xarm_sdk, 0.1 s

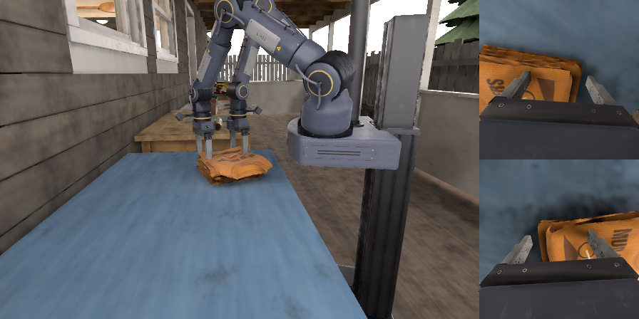R 378 -74 74, 0 0 -100, -62 79 0, 100. L 495 17 74, 0 0 -100, 62 -78 0, 100. Base. Camera 115 1050 363, 22 -93 -28, -98 -22 -2
right.set_servo_cartesian([378.1, -74.2, 73.8, -179.9, -0.1, -141.9])
right.set_gripper_position(773)
left.set_servo_cartesian([494.8, 16.9, 73.7, -179.9, -0.2, 38.3])
left.set_gripper_position(776)
base.move(0.0, 0.0, 0.0)

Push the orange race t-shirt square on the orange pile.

right.set_servo_cartesian([377.1, -74.7, 68.2, -179.9, 0.0, -141.9])
left.set_servo_cartesian([492.8, 16.1, 68.0, -179.8, -0.3, 38.3])
base.move(0.1, -0.2, 0.0)
